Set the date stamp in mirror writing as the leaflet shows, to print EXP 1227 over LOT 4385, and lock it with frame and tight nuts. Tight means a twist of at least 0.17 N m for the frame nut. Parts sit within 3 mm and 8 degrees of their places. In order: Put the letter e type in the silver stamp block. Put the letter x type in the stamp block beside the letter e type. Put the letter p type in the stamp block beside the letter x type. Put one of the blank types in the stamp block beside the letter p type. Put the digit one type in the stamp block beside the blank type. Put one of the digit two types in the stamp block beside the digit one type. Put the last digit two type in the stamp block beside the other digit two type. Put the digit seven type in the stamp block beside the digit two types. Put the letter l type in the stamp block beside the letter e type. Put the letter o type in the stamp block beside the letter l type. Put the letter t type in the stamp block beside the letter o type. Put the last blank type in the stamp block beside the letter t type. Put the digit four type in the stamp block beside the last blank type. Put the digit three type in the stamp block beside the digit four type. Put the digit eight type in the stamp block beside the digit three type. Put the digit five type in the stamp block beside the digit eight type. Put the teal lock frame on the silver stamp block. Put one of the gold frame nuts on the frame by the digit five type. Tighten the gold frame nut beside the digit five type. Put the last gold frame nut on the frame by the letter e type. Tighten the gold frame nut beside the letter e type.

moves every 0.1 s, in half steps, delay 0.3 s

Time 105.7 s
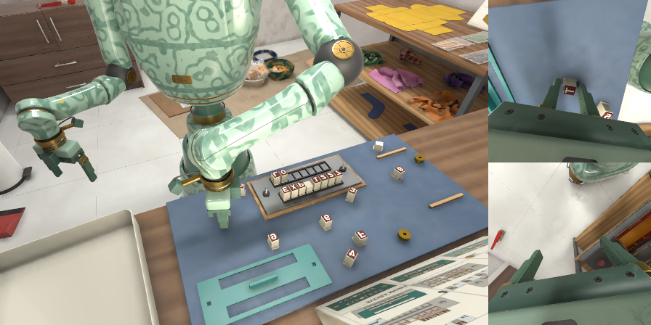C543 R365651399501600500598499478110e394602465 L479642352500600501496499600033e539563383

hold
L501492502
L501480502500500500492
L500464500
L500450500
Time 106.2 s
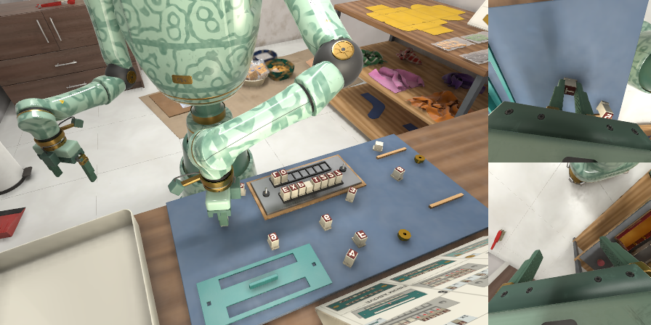C543 R365651399501600500598499478110e394602465 L479642352500600501495499600019e539563383

L506452504
L517466513500498500500
L540478528500492500500
L565480545500486500500
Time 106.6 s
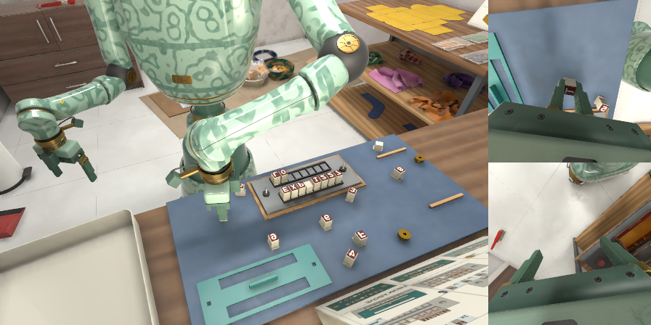C543 R365651399501600500598499478110e394602465 L479635352500600500496500600019e541560382

L582484558502482499500
L588486564502482499500
L589492566502480499500
L591494566502480499500
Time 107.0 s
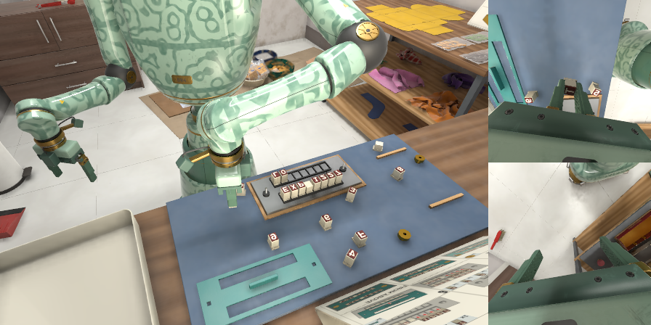C543 R365651399501600500598499478110e394602465 L487629357500600500490500600019e551556385

L590498564502482499500
L588504562500482500500
L572508553500484500500
L549510538502490499500
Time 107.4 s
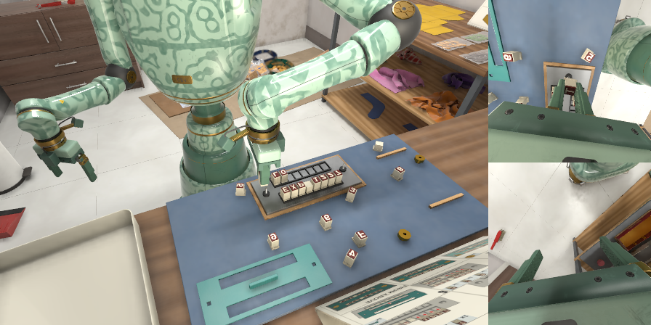C543 R365651399501600500598499478110e394602465 L506627371500600500476500597019e569551397

L526510520502494499500
L511506507
hold
hold
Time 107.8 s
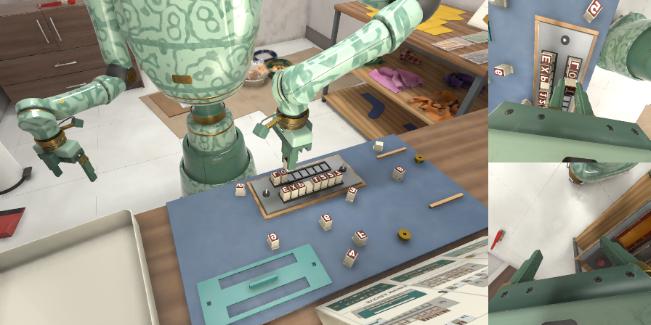C543 R365650400501600500598499478110e394602465 L521628383500600500466500594019e580544410

hold
L498508501
L497520499
L500528500
L500532500
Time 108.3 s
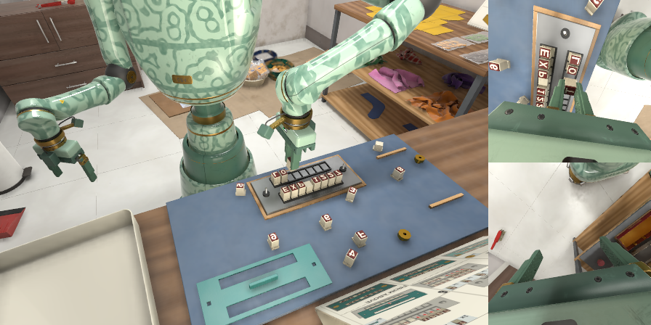C543 R365650399501600500598499478110e394602465 L522629383500600501465499593019e581544411

L501528502
L498522501
L500514500
L500510500
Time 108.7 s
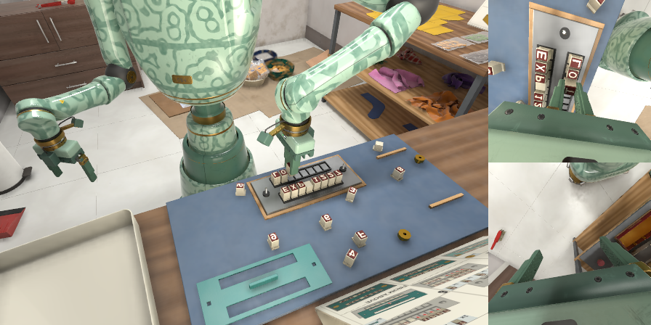C543 R365651399501600500598499478110e394602465 L522635383500600501465499593019e580547410

hold
hold
hold
hold
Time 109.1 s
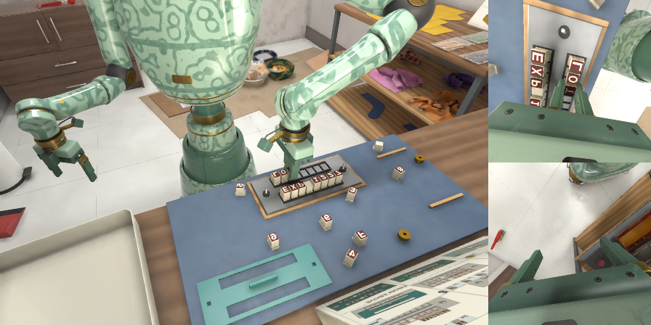C543 R365651399501600500598499478110e394602465 L522638383500600501465499593019e579549409

hold
hold
hold
L498498501500500500510
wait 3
L500494500
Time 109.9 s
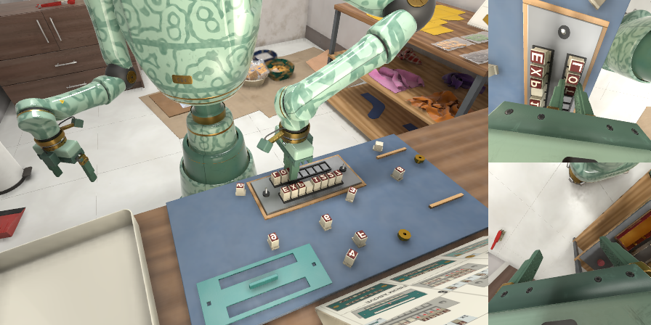C543 R365650399501600500598499478110e394602465 L522638383500600501465499594029e579549409

L500484500
L500472500
L503464501
L510466503500498500500
L522476509500492500500
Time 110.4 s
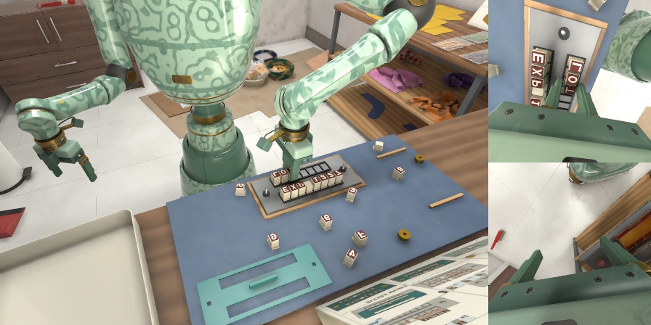C543 R365651399501600500598499478110e394602465 L522637383500600501465499594029e579548409

L550486521500482500503
L582490535500472500500
L604492544500464500500
L614496547500462500500
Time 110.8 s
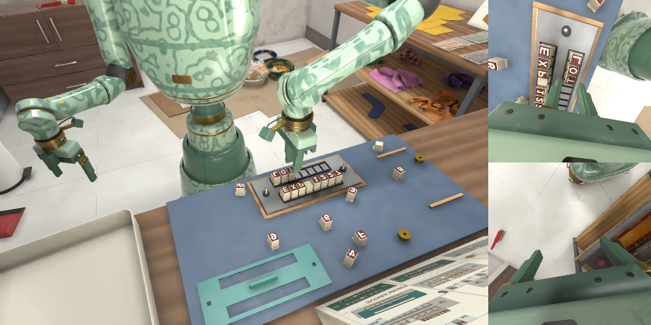C543 R365651399501600500598499478110e394602465 L524630384500600501462499593029e582544412

L617500548500460500500
L617500548500460500500
L617502548500460500500
L617504548500460500503e503448545
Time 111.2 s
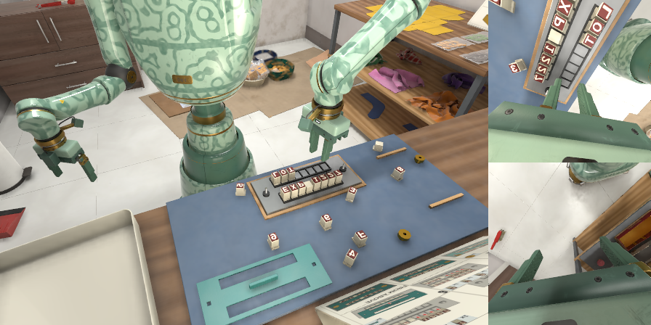C543 R365650399501600500598499478110e394602465 L544629393500600500441500581032e589529425

L617508548500460500500
L611510546500462500500
L595510541500468500500
L562512527500478500500
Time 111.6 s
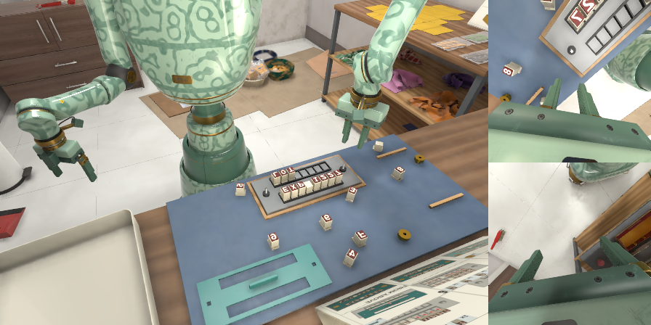C543 R365651399501600500598499478110e394602465 L568630403500600500420500560035e591515435

L535510515500488500500
hold
hold
L500498500
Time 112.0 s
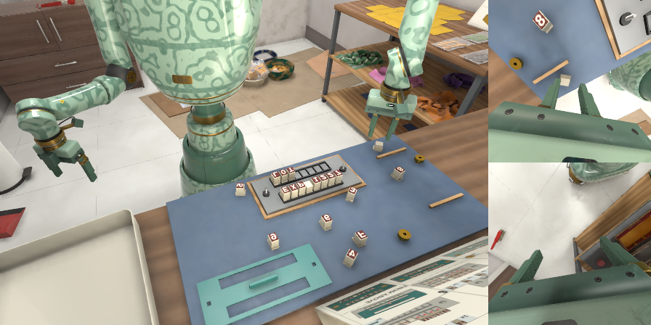C543 R365650399501600500598499478110e394602465 L588632411499600499408500539035e591511439

hold
hold
L501516502
L501534502
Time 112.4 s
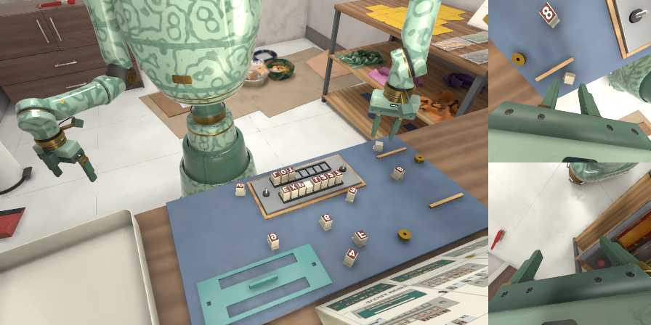C543 R365650399501600500598499478110e394602465 L589632412499600499407500538035e591511439

L499540503
L501534502
L500520500
L500508500500500500477
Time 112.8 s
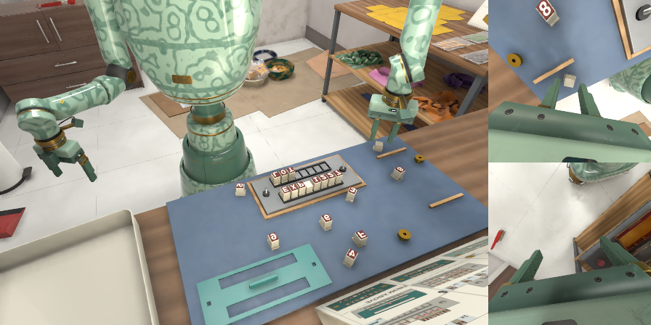C543 R365651399501600500598499478110e394602465 L590637412499600499407500538035e591514437

L500502500
hold
hold
L500498500
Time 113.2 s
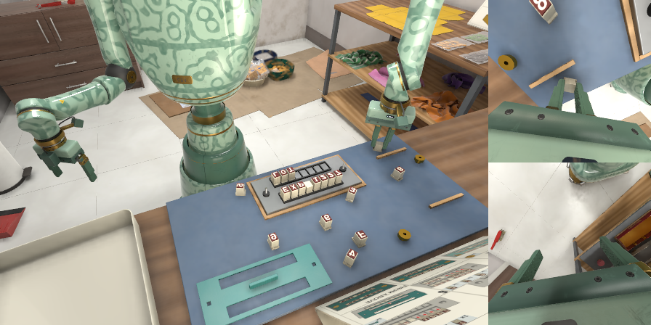C543 R365650399501600500598499478110e394602465 L590641412499600500407500538019e591518434

L500488500500500500492
L500474500
L501456502
L496448499
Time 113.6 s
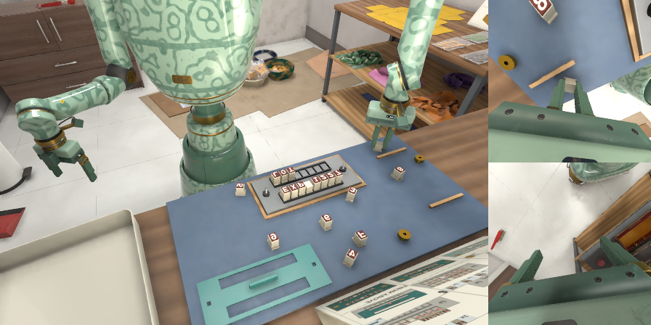C543 R365651399501600500598499478110e394602465 L590641412499600500407500538019e591518434

L485460495500504500500
L468476488500512500500
L440482474500524500500
L413484463500532500500
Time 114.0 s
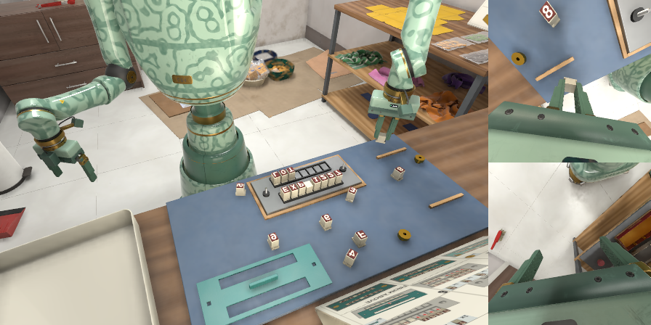C543 R365650399501600500598499478110e394602465 L589632411500600499408500538019e591511438

L396486458500538500500
L391488456500540500500
L390492454500540500500
L391494456500540500500
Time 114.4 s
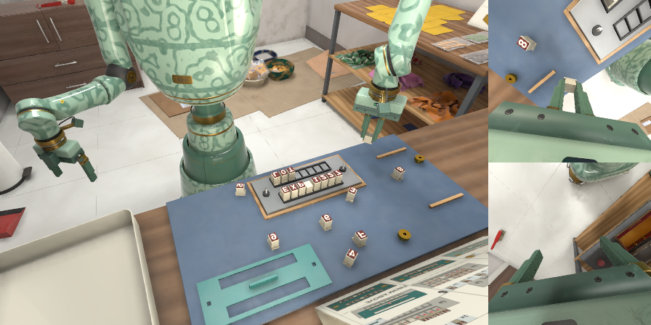C543 R365650399501600500598499478110e394602465 L575628405500600500416500555019e590510438

L394496457500540500500
L391498456500540500500
L394504457501538502500
L401506459501536502500
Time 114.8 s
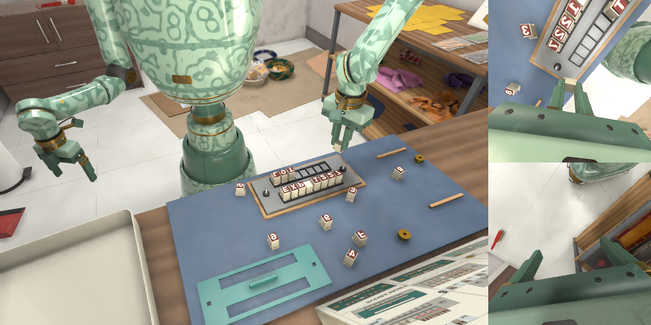C543 R365650399501600500598499478110e394602465 L552627396500600500437500577019e591519430

L425510469498526501500
L454510482498516501500e477536466
L478506493500508500500
hold
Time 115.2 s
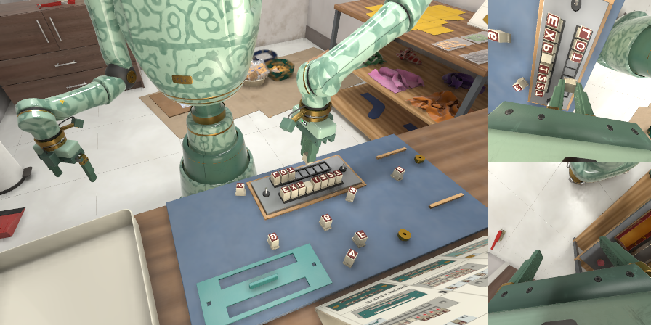C543 R365651399501600500598499478110e394602465 L531628387500600501460499592019e586537419

hold
hold
hold
L500510500
L500520500
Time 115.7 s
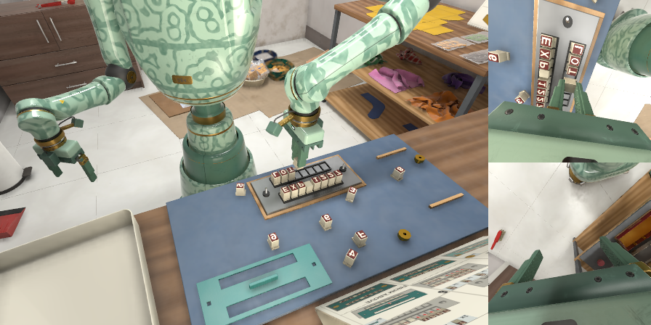C543 R365650399501600500598499478110e394603465 L527629385500600501464499593019e583542414

L498530501
L499532503
L501528502
L500520500
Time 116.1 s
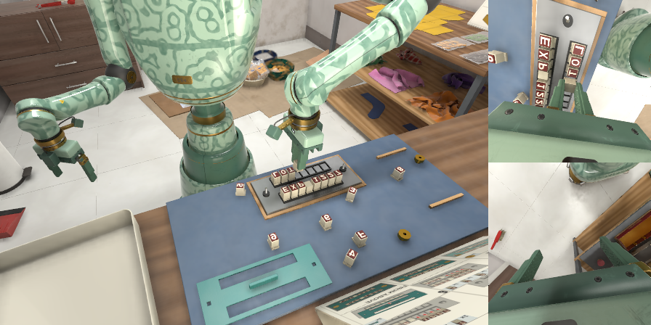C543 R365651399501600500598499478110e394603465 L527632385500600501464499593019e583543414

L500514500
L500510500
hold
hold
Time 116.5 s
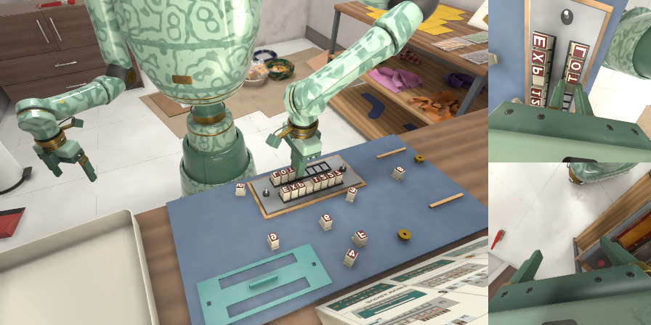C543 R365650399501600500598499478110e394603465 L527637385500600501464499593019e582546413

L500500500500500500510
hold
hold
hold
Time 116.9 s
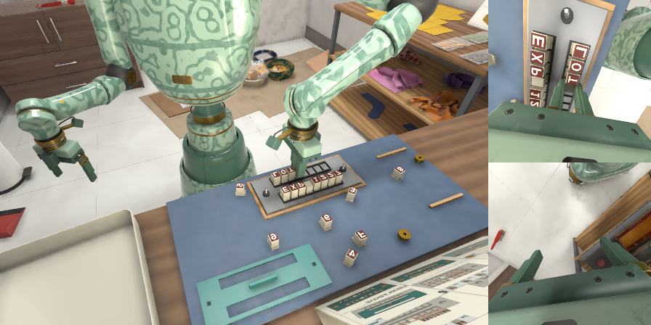C543 R365651399501600500598499478110e394603465 L527638385500600501464499593019e581547413

L500498500
L500488500
L500476500
L501468502
L500464500
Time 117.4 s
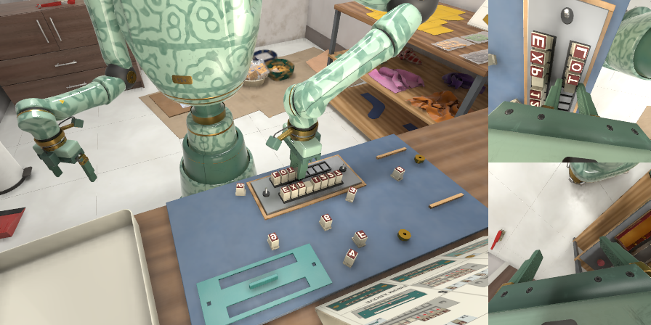C543 R365651399501600500598499478110e394603465 L527638385500600501464499593029e581547413

L503472490500490500500
L508482474500474500503
L516490450500450500500
L522492429500430500500
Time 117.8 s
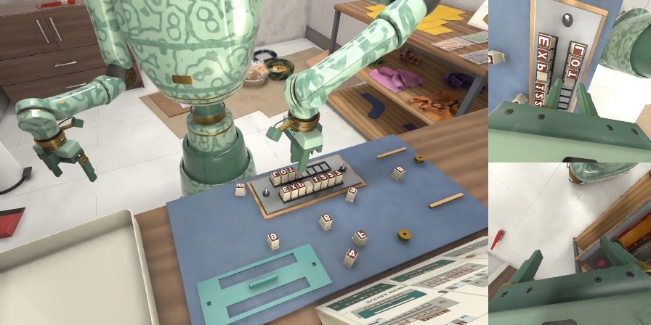C543 R365650399501600500598499478110e394603465 L527631385500600501464499593029e583544414

L526494417500418500500
L527496414500414500500
L526498412500412500500
L526498412500412500500
